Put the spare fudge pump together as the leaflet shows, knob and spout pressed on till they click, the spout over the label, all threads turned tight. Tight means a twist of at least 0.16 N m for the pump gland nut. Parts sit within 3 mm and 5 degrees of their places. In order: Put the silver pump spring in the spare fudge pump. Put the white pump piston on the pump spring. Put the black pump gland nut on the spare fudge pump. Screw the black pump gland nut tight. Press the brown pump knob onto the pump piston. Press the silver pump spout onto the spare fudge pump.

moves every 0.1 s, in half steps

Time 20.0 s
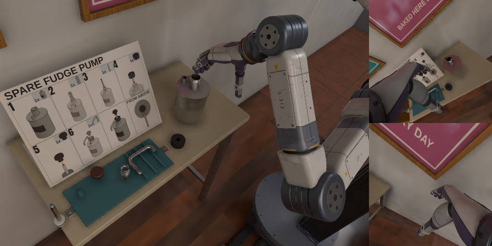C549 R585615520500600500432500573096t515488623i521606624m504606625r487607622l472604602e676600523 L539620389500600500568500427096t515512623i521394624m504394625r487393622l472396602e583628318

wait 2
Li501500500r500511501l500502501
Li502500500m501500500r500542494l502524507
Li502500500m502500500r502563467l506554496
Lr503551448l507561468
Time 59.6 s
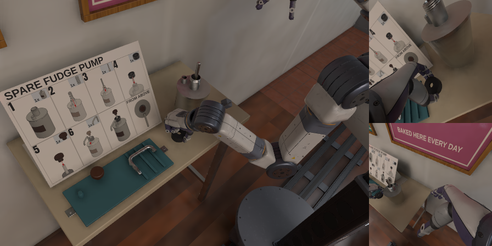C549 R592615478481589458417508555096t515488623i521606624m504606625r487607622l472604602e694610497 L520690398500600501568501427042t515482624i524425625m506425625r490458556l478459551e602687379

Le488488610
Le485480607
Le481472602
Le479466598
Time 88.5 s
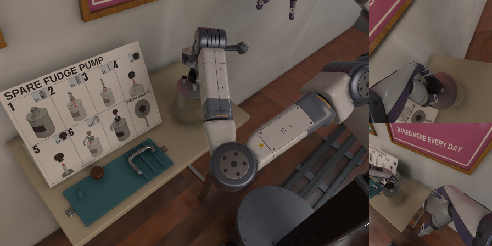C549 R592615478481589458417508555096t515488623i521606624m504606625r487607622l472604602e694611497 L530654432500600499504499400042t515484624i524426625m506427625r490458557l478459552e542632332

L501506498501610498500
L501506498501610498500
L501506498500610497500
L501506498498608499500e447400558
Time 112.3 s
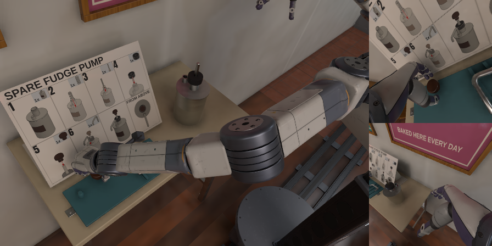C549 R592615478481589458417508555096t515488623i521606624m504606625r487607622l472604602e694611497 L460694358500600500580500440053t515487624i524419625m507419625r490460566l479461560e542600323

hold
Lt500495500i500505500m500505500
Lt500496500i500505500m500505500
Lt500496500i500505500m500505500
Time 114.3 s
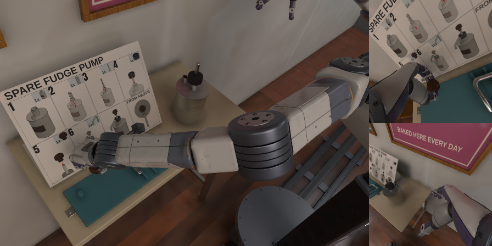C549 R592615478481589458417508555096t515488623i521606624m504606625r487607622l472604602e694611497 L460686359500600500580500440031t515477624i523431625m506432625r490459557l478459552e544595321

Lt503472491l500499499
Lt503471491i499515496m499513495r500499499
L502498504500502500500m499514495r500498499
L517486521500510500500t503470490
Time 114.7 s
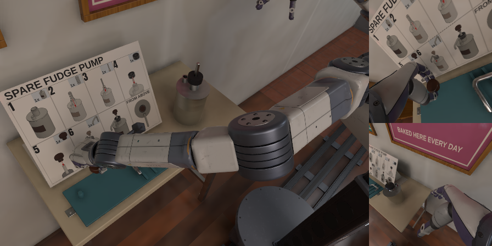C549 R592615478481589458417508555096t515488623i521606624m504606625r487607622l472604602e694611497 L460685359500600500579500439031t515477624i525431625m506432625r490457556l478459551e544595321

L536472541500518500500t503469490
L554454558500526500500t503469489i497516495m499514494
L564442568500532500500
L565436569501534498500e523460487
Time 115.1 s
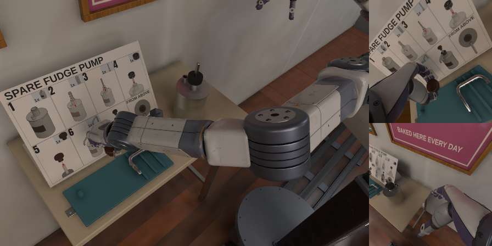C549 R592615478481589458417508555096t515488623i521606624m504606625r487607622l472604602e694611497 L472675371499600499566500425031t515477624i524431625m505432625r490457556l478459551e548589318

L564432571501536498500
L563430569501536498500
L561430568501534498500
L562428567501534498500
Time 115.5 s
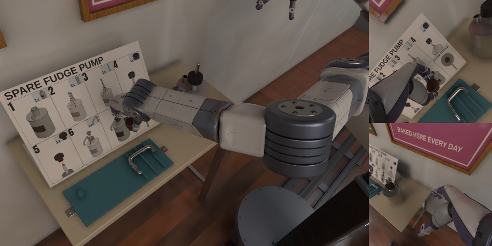C549 R592615478481589458417508555096t515488623i521606624m504606625r487607622l472604602e694611497 L485661385499600500545500411031t515477624i523431625m505432625r490457556l478459551e552582316

L562428567501536498500
L563428569501536498500
L561430571501536498500
L563434569501534498500
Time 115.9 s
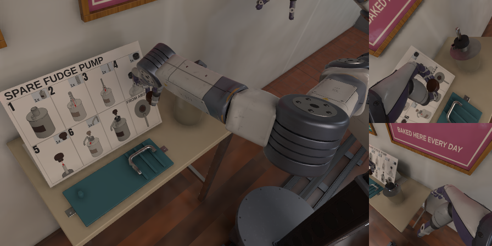C549 R592615478481589458417508555096t515488623i521606624m504606625r487607622l472604602e694611497 L498646399499600500521500402031t515477624i523431625m505432625r490457556l478459551e554579316

L564436571501534498500
L564440573500534497500
L568446576500536497500e473500525
L571456578501536498500
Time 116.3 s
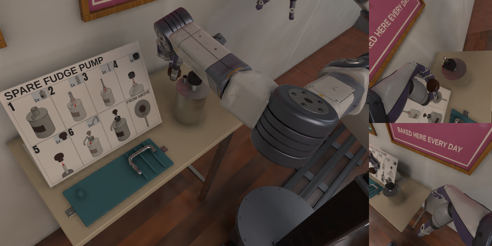C549 R592615478481589458417508555096t515488623i521606624m504606625r487607622l472604602e694611497 L510635412500600500500500400031t515477624i523431625m505432625r490457556l478459551e550579319

L572464580501534498500
L564478573501530498500
L556492564501526498500
L544502547501520498500
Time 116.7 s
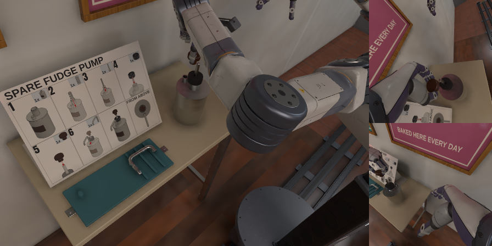C549 R592615478481589458417508555096t515488623i521606624m504606625r487607622l472604602e694611497 L524630426501600500478500403031t515477624i523431625m505432625r490457556l478459551e542582327

L530504533500514500500
L518504519500508500500
L511502511501504498500
hold
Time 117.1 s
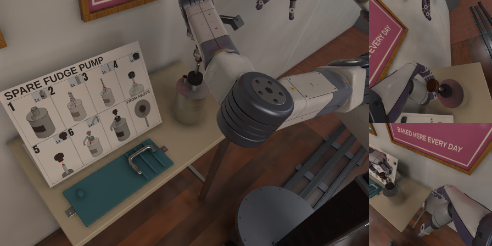C549 R592615478481589458417508555096t515488623i521606624m504606625r487607622l472604602e694611497 L529631431501600500471500404031t515477624i523431625m505432625r490457556l478459551e539585330

L502500501
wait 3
L500506500
L501514498500500503500
L501516498
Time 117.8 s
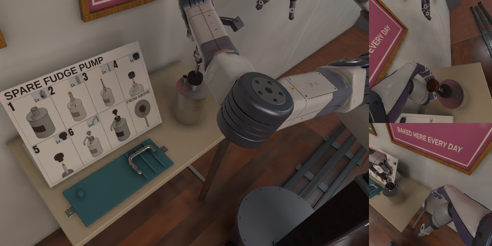C549 R592615478481589458417508555096t515488623i521606624m504606625r487607622l472604602e694611497 L529633431501600501471501404031t515477624i523431625m505432625r490457556l478459551e539585330

L500514497
L498514499
L500514500
L500510500
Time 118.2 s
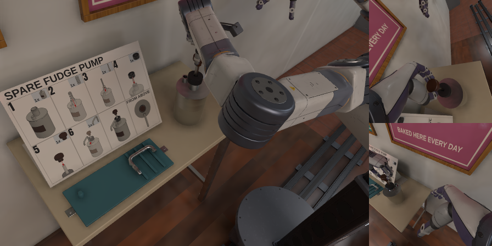C549 R592615478481589458417508555096t515488623i521606624m504606625r487607622l472604602e694611497 L529636431500600501471501404031t515477624i523431625m505432625r490457556l478459551e539585330

L500506500
hold
hold
hold
L500504500
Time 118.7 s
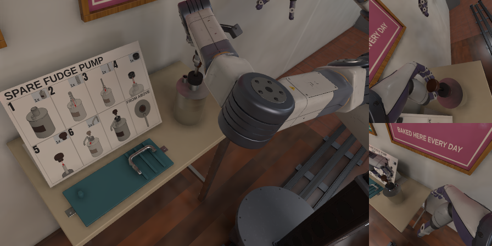C549 R592615478481589458417508555096t515488623i521606624m504606625r487607622l472604602e694611497 L529636431500600501471501404031t515477624i523431625m505432625r490457556l478459551e539585330

L500508500
L500512500
L500516500
L500522500
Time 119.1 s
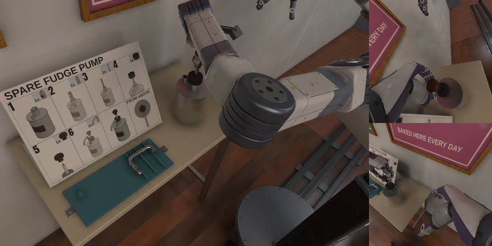C549 R592615478481589458417508555096t515488623i521606624m504606625r487607622l472604602e694611497 L529637431500600501471501404031t515477624i523431625m505432625r490457556l478459551e539585330

L500526500
L497528500
hold
L497526500
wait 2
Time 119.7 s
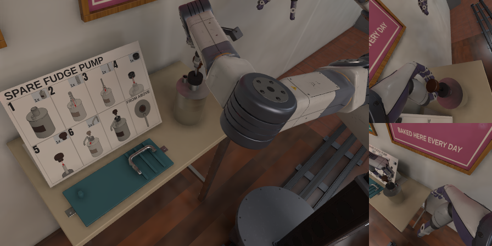C549 R592615478481589458417508555096t515488623i521606624m504606625r487607622l472604602e694611497 L529638431499600502471501404031t514478624i523432625m505432624r490457556l478459551e539585330

L498516499
L498502499
L497488500
L499472502
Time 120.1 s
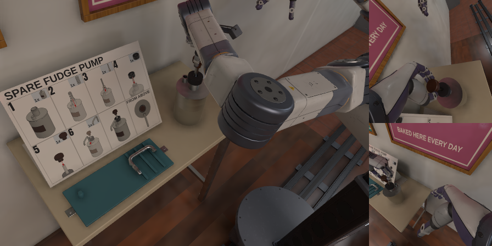C549 R591615479481589458417508555096t515488623i521606624m504606625r487607622l472604602e694611497 L529636431500600500471500404031t514478624i523432625m505432625r490457556l478459551e539585330

L502460501
L503460500
L500472500
L497482500
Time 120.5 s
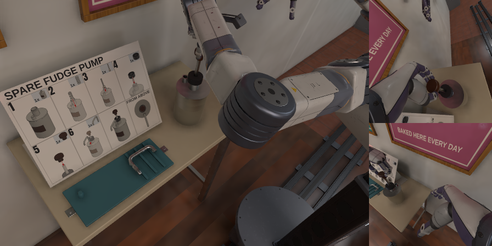C549 R592615478481589458417508555096t515488623i521606624m504606625r487607622l472604602e694611497 L529629431500600501471501404031t514478624i523432625m505432625r490457556l478459551e539585330

L499492502
L500494500
hold
hold
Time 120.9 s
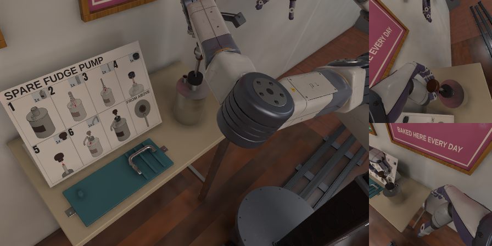C549 R592615478481589458417508555096t515488623i521606624m504606625r487607622l472604602e694611497 L529629431500600500471501404031t515477624i523431625m505432625r490457556l478459551e539585330

hold
L500506500
L500520500
L501536498
L500540500
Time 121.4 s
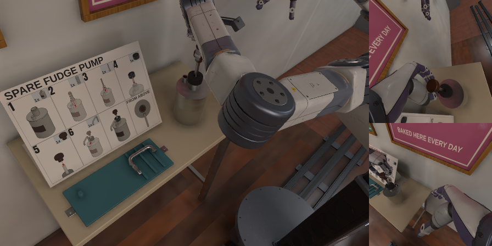C549 R592615478481589458417508555096t515488623i521606624m504606625r487607622l472604602e694611497 L529633431500600501471501404031t514477624i523431625m505432625r490457556l478459551e539585330

L500530500
L500518500t502476493i499512497m500511496
L501508498t501492499i500504499m500504499
Lt500501500i500499500m500499500
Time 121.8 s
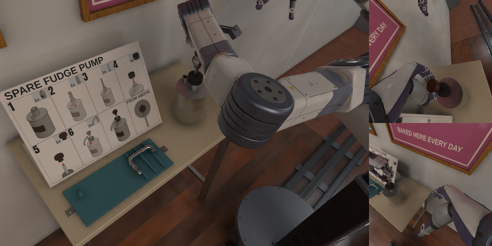C549 R592615478481589458417508555096t515488623i521606624m504606625r487607622l472604602e694611497 L529637431500600501471501404031t514478624i524431625m505432625r490457556l478459551e539585330

Lt500503500i500497500m500497500
Lt500504500i500495500m500495500
Li500494500m500494500r500502504l500501501
Li500497500m501496500r500501504l501502505
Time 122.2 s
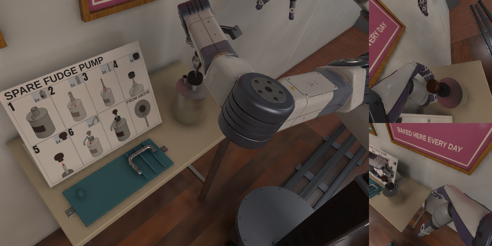C549 R592615478481589458417508555096t515488623i521606624m504606625r487607622l472604602e694611497 L529637431500600501471501404041t514482624i524426625m505427625r490458557l478459551e539585330

Lt501500500r500502507l500501504
L500498500l500501503
L500482500r499500503l500500502
L500466500t500495500i500504500m500505500r500500503l501501504
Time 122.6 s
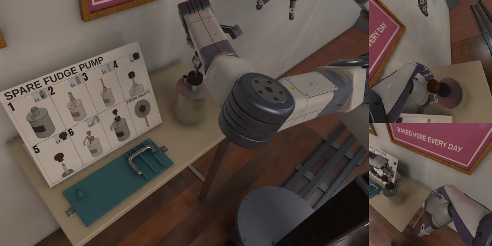C549 R592615478481589458417508555096t515488623i521606624m504606625r487607622l472604602e694611497 L529636431500600501471501404042t515482624i524425625m506425625r490459563l478461556e539585330

L500452500
L500448500i500504500m500505500r500501502
L499458502t500496500i500504500m500505500
L499476502i500504500
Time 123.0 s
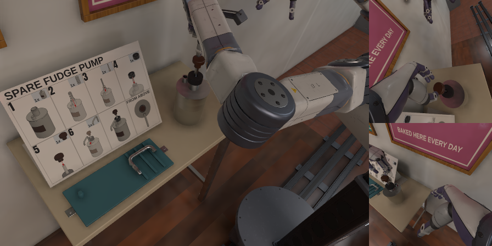C549 R592615478481589458417508555096t515488623i521606624m504606625r487607622l472604602e694611497 L529626431500600501471501404032t515477624i524430625m506431625r490460566l479461559e539585330

Lt500496500i500504500
L500498500t500499500i499500500
Lt500494499i499502500m500503499r500500499l500500499
Lt500498500i500501500m500500501r500499500l500499500
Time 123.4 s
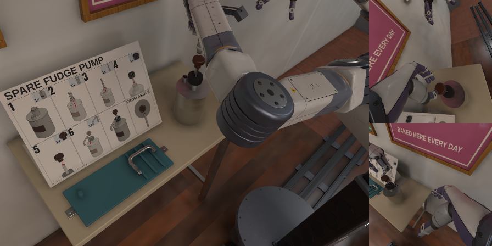C549 R592615478481589458417508555096t515488623i521606624m504606625r487607622l472604602e694611497 L529625431500600501471501404025t515474624i523433625m506434625r490460566l479461559e539585330

Lt500496499i500503499m500502499
Lt500502500i501499500m500499500r500500501l500500501
L502500504499502502500t500501500i500499500m500499500
L501498511500504503500
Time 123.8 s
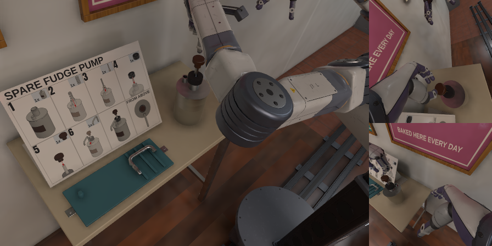C549 R592615478481589458417508555096t515488623i521606624m504606625r487607622l472604602e694611497 L529625432499600500470500405024t515473624i524434625m506434625r490460566l478461560e539585331

L501496518501506506500t500500501
L501494524501508508500e486504522
L503494532500510510500e481506528
L503494538501512511500e477514533
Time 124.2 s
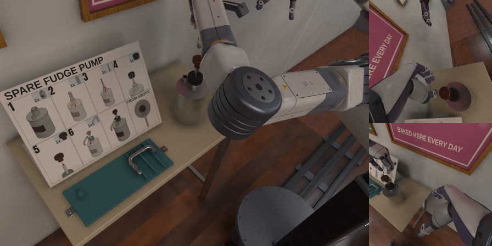C549 R592615478481589458417508555096t515488623i521606624m504606625r487607622l472604602e694611497 L529624437493600501464499407024t515472625i523433625m506434625r490460566l478461560e536586335

L504492544505514514500e475520539
L505490549507514513500e473530545
L505488552507514513500e472536549
L502488552510512513500e475542549
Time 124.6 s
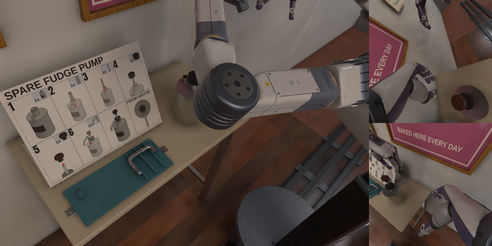C549 R592615478481589458417508555096t515488623i521606624m504606625r487607622l472604602e694610497 L530622448484599507455499411024t515472625i523433625m506434625r490460566l478461560e530592344

L499488553511508511500e478552551
L495488552514506511500e479558550
Re501500498 L489488547517502508500e484566546
L480492538518498506500e492572542
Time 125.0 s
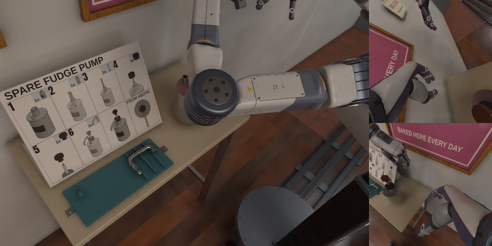C549 R592615478481589458417508555096t515488623i521606624m504606625r487607622l472604602e694611497 L528619458479596518452506412024t515472625i523433625m506434625r490460566l478461560e526604354

L471498528518492504500e498584539
L460502519517486501500e505588532
L448510505517480495500e513592525
L436520488515474494500e522594514
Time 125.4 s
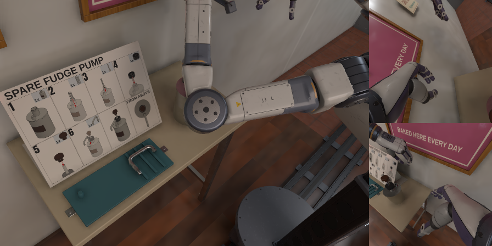C549 R592615478481589458417508555096t515488623i521606624m504606625r487607622l472604602e694610497 L519620462478594527463517409024t515472625i523433625m506434625r490460566l478461560e527622361

L427534470512468491500e529596508
L420546453509464489500e537592498
L415560433507460485500e546590490
L416572416504456485500e551584484
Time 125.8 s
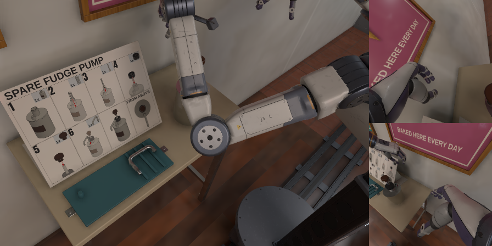C549 R592615478481589458417508555096t515488623i521606624m504606625r487607622l472604602e694610497 L502631451479594527490526404024t515472625i523433625m506434625r490460566l478461560e535642361

L421582400500454484500e556578478
L429590386495454483500e558570472
L439596373492454481500e560562468
L449598364490454480500e562554467
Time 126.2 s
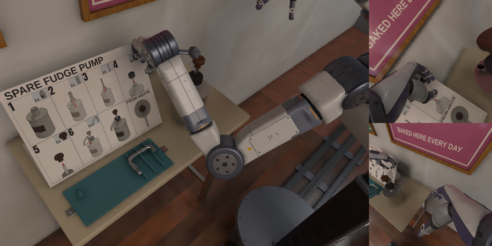C549 R592615478481589458417508555096t515488623i521606624m504606625r487607622l472604602e694610497 L488650426484597518525522406024t515472625i523433625m506434625r490460566l478461560e547657356

L465594360489456481500e562546467
L478588363488458483500e560538466
L490578370487462485500e556530468
L497566381488466486500e548524471
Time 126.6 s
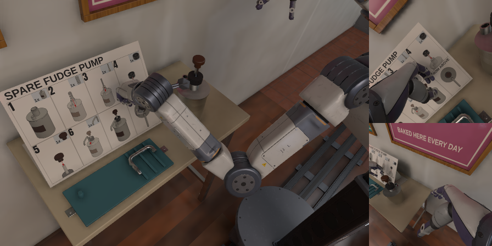C549 R592615478481589458417508555096t515488623i521606624m504606625r487607622l472604602e694610497 L483668398493599508553510416024t515472625i523433625m506434625r490460566l478461560e559666349

L504556394489472489500e543520475
L508546412490476490500e534514479
L507534432492482491500e526508483
L506524454494488495500e519504489
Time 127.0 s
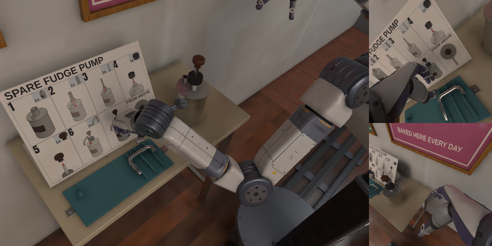C549 R592615478481589458417508555096t515488623i521606624m504606625r487607622l472604602e694610497 L485677380499600501567501425024t515472625i523433625m506434625r490460566l478461560e567669344

L504512475497494498500
hold
hold
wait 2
L502512501
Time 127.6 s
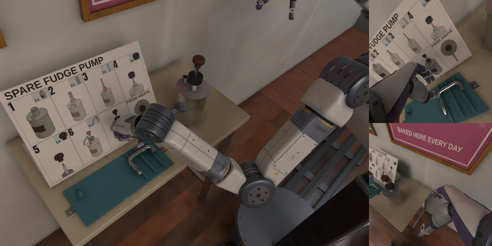C549 R592615478481589458417508555096t515488623i521606624m504606625r487607622l472604602e694610497 L485678378500600500568500426024t515472625i523433625m506434625r490460566l478461560e568669343

L502526501
L502538501
L500542500
L502546501
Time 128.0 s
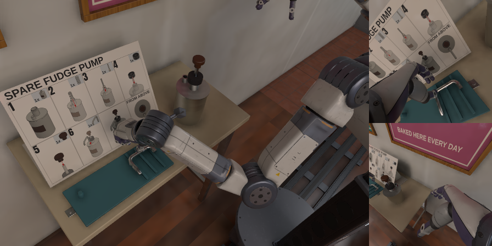C549 R592615478481589458417508555096t515488623i521606624m504606625r487607622l472604602e694610497 L485685378500600500568500426024t515472625i523433625m506434625r490460566l478461560e571671344

L502546501
L502546501
L500546500
L500532500
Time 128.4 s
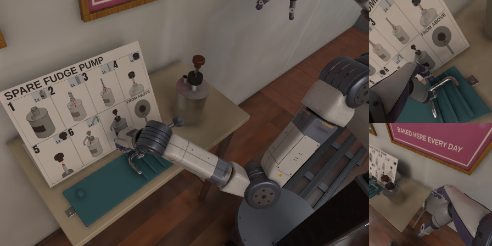C549 R592615478481589458417508555096t515488623i521606624m504606625r487607622l472604602e694610497 L485694378500600500568500426024t515472625i523433625m506434625r490460566l478461560e575673345

L500518500
hold
L500502500
Lt500494500i500503501m500505500
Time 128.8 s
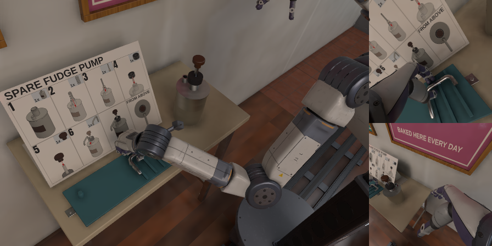C549 R592615478481589458417508555096t515488623i521606624m504606625r487607622l472604602e694610497 L485697378500600500568500426024t515472625i523433625m506434625r490460566l478461560e575674345

hold
Li500504500m500505500
Lt500495500i501507500m500505500
Lt500495500m500505500
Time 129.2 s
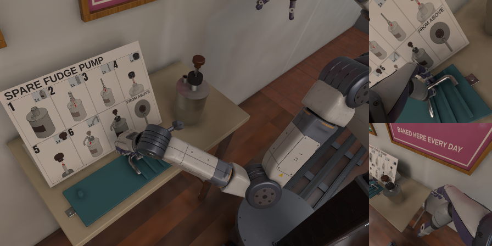C549 R592615478481589458417508555096t515488623i521606624m504606625r487607622l472604602e694610497 L485697378500600500568500426013t515466625i523438626m506440625r490460566l478461560e575674345

Lt500495500i500506500m500505500
Lt500500499i500508499m500500499
Lt500496499i500503499m500502499
Lt501487496i499506498m499506498r500500498l500500499
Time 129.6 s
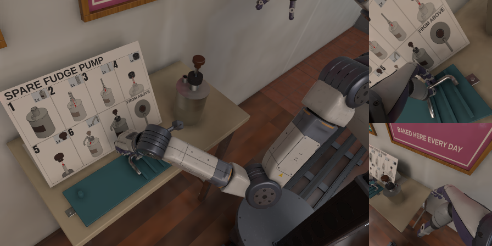C549 R592615478481589458417508555096t515488623i521606624m504606625r487607622l472604602e694610497 L485697378500600500568500427010t515467625i524442626m506441625r490460566l478461560e575674345

Lt501478492i498508496m499509496r500500497l501500497
L502498501t502474489i498512495m499511494r500500497
L502488501t502475490m500512494r500500497l501499497
L500478500r500500497l501499497
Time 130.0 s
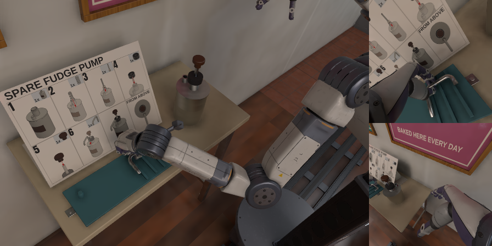C549 R592615478481589458417508555096t515488623i521606624m504606625r487607622l472604602e694610497 L485696378500600500568500427007t515464624i524442626m506442625r490460563l479461557e575674345

L502472501r500500497
L500472500t502483494i498509497m498509496r500500497l500500498
L500480500r500500497l500500498
L498490499l500500498
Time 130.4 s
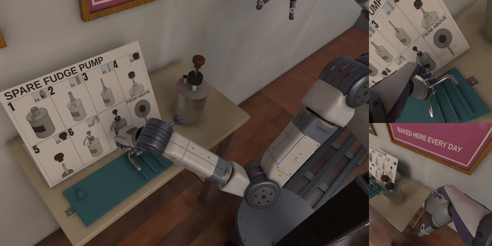C549 R592615478481589458417508555096t515488623i521606624m504606625r487607622l472604602e694610497 L486691378500600500568500426007t515464625i525442626m506442625r490460559l479460554e574672344

Lr500499498l500499498
hold
hold
L503468502499490512500r500499499l500499499
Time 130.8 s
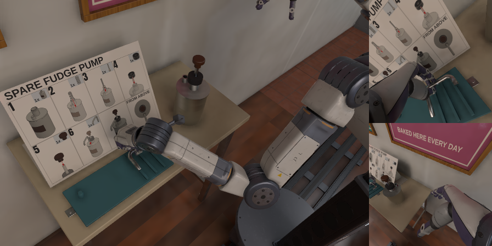C549 R592615478481589458417508555096t515488623i521606624m504606625r487607622l472604602e694610497 L485690378499600500568500427007t515464625i525442626m506442625r490459557l479459552e573672344

L507434508499480524500
L510404513498472534500e525520517
L511390519498468539500t502480493i497510496r499499499e520520526
L513386528498466542500t502478492i497511496m500511496e513518533
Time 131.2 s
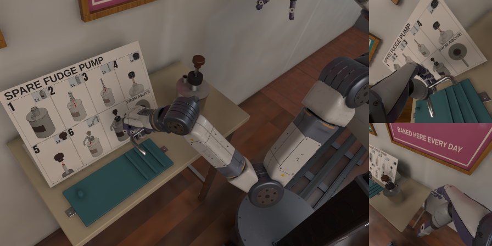C549 R592615478481589458417508555096t515488623i521606624m504606625r487607622l472604602e694610497 L486670381475597496579519442007t515464625i524442626m506442625r490458556l478458551e578676347

L515390540498466542500t502476490i497513495m500512495
L517398549498464542500r500499499
L519402560498464542500
L522410573498466542500
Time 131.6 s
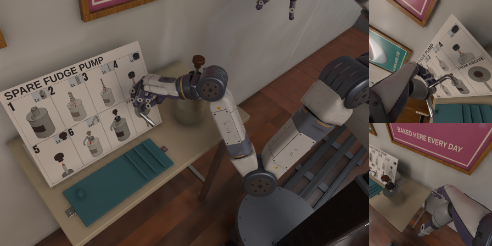C549 R592615478481589458417508555096t515488623i521606624m504606625r487607622l472604602e694610497 L489648392449585486582543463007t515464625i524442626m507442626r490457556l478458551e578679356

L524416583497466543500
L528428591497464543500
L529438599498464544500
L530452605500464543500
